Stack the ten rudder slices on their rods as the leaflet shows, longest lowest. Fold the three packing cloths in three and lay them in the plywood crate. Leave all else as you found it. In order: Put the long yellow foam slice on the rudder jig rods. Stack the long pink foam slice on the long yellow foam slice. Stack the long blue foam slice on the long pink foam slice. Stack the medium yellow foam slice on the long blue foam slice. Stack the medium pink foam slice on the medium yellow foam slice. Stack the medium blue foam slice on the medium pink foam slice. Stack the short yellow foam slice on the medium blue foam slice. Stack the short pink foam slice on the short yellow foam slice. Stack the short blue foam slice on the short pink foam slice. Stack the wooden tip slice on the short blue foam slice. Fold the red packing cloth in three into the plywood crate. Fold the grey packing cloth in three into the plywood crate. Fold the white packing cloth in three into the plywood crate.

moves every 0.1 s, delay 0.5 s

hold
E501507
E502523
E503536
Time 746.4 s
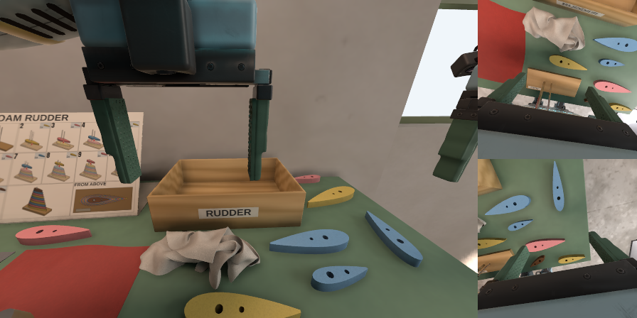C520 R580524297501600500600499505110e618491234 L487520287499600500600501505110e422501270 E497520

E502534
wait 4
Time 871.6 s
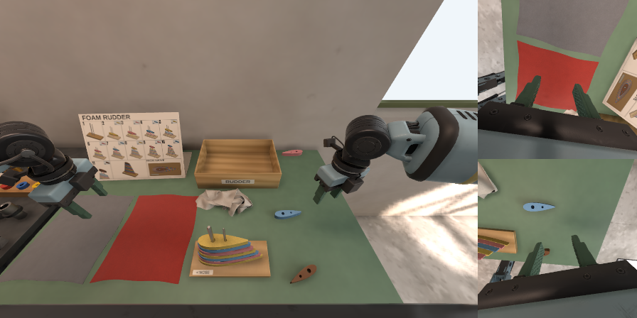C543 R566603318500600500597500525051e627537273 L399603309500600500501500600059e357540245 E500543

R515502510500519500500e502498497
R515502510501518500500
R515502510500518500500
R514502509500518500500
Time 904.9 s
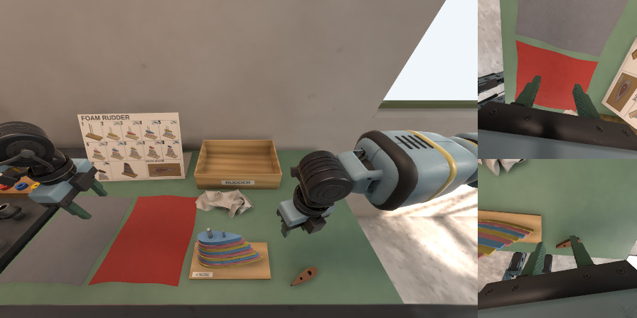C543 R538610297500600500597500523046e613540288 L399603309500600500501500600059e357540245 E500543

R508510495500518499500e507503495
R508510494500519500500e507503494
R508510494500519500500
R508511493500518500500
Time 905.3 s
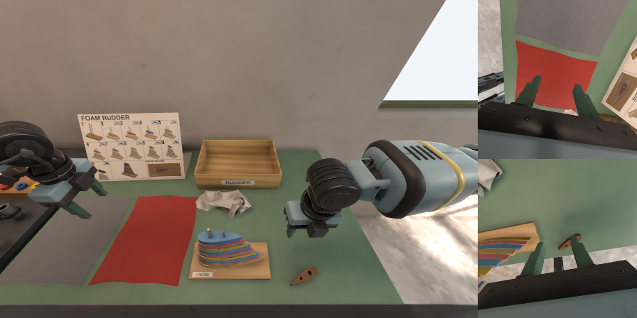C543 R542615296500600500600500495046e617543285 L399603309500600500501500600059e357540245 E500543

R507510492500518500500
R506511491500518500500
R506511491500519500500
R507511491500519500500
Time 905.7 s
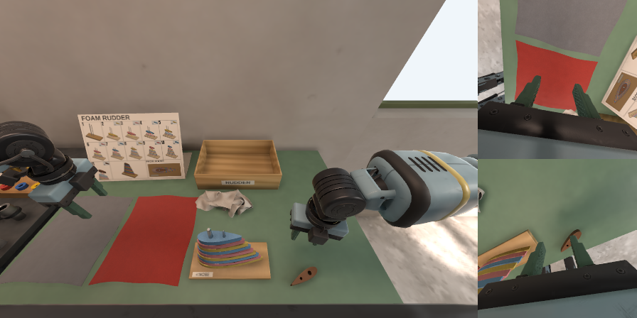C543 R546619294500600500595500468046e619545282 L399603309500600500501500600059e357540245 E500543

R507511490500518500500
R506512490500518500500e505506494
R505513490500519500500
R506513490500518500500
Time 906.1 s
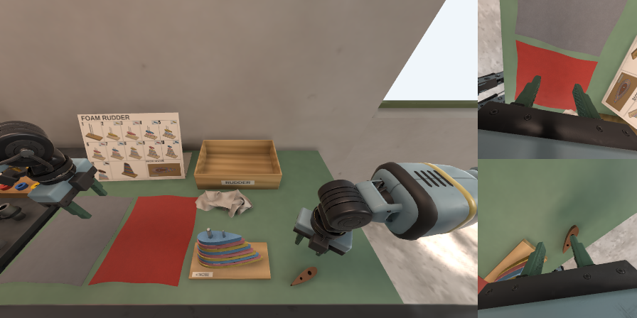C543 R548624290500600500582500443046e622549280 L399603309500600500501500600059e357540245 E500543

R506515489499517500500
R504516488500515500500
R503516489500511500500
R502513491500507500500
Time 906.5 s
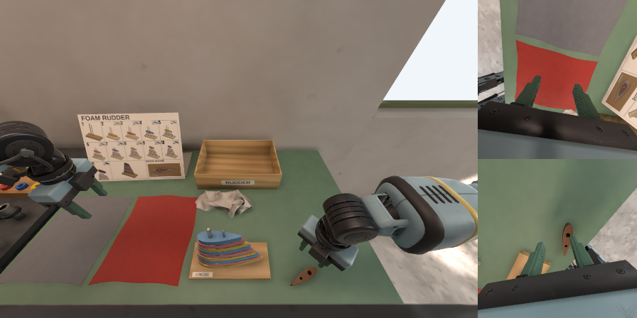C543 R551629286500600500563500423046e624553277 L399603309500600500501500600059e357540245 E500543

R501508495
hold
hold
hold
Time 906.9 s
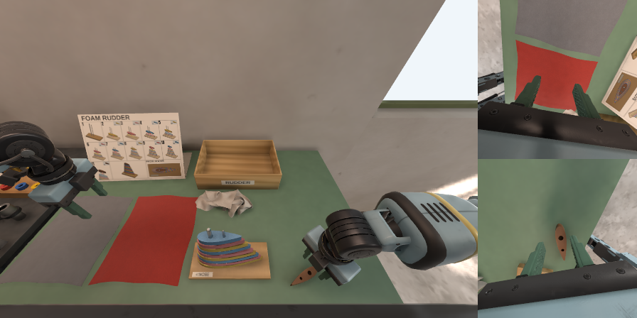C543 R553636281500600500545500411046e626558274 L399603309500600500501500600059e357540245 E500543

R499503501
R498506501500501500500
R498510501
R498514501500501500500
R498515501e495506504
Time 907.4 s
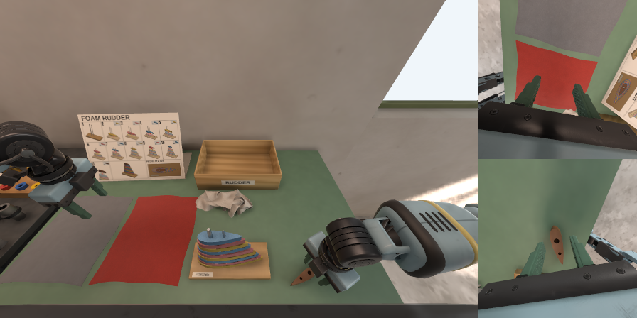C543 R553638280500600500542500409046e626559273 L399603309500600500501500600059e357540245 E500543

R499514500e496505504
R500510501e497504502
R500507500
R500503501
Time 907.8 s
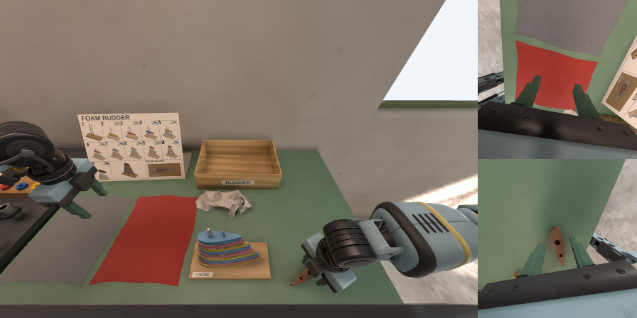C543 R553642280500600500541500409046e625562274 L399603309500600500501500600059e357540245 E500543

hold
hold
hold
R500500499500500500476
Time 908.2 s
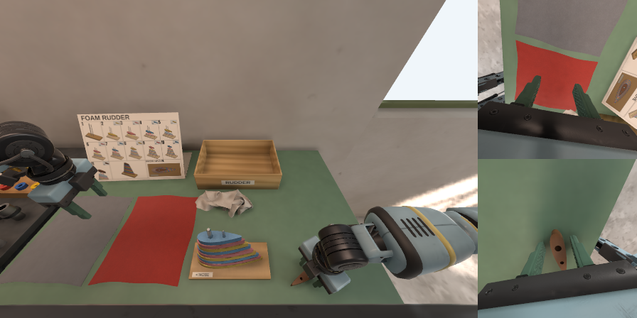C543 R552647280500600500541500409046e624564275 L399603309500600500501500600059e357540245 E500543

hold
R500500500
hold
hold
hold
